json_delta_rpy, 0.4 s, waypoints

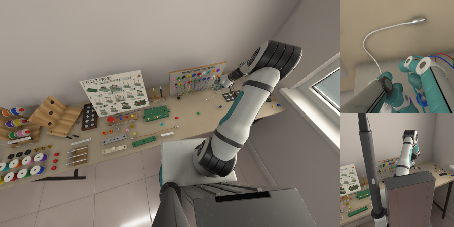R 614 -252 126, 28 29 -91, 61 68 40, 38, tips 0 28 100, 16 -5 147, 15 21 147, -15 21 147, -16 -4 147. Base. Camera 8 179 837, 48 -4 -88, -8 -100 0

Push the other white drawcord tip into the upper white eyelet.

{"arm": {"position": {"x": -22.7, "y": 20.0, "z": -10.2}, "rotation": {"roll": -6.9, "pitch": 6.0, "yaw": 27.6}, "thumb": {"thumb_x": 0.0, "thumb_y": -0.2, "thumb_z": 0.6}, "index": {"index_x": -0.8, "index_y": 0.1, "index_z": 0.4}, "middle": {"middle_x": 0.0, "middle_y": 0.3, "middle_z": 0.6}, "ring": {"ring_x": 0.0, "ring_y": 0.2, "ring_z": 0.0}, "little": {"little_x": 0.0, "little_y": -1.0, "little_z": 0.0}}, "base": {"forward": 0.1, "left": 0.0, "turn_left": 0.0}}
